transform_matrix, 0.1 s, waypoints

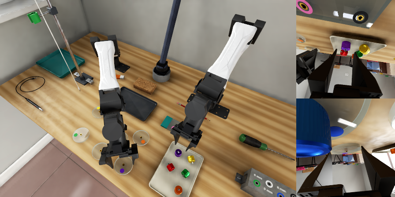R 509 123 13, 51 47 -72, -68 73 0, 75. L 338 283 45, 66 -2 -75, 4 100 0, 42. Camera 618 312 634, -53 -35 -77, -54 84 -1
right matrix: -0.528 -0.681 0.508 0.509 -0.491 0.732 0.471 0.123 -0.693 -0.001 -0.721 0.013; gripper: 0.075
left matrix: -0.754 0.036 0.656 0.338 0.030 0.999 -0.021 0.283 -0.656 0.004 -0.754 0.045; gripper: 0.042

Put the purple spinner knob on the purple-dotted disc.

right matrix: -0.529 -0.677 0.511 0.513 -0.491 0.736 0.466 0.128 -0.692 -0.005 -0.722 0.013
left matrix: -0.744 0.045 0.667 0.351 0.036 0.999 -0.028 0.282 -0.667 0.003 -0.745 0.024
